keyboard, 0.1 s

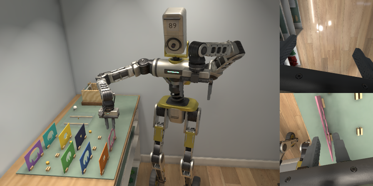R -205 722 1121, 0 100 0, -99 0 12, 26. L 228 429 902, 0 100 0, 93 0 -38, 110. Base. Camera 860, -2 41 91, 100 4 0

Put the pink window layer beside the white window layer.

R> f8 w1
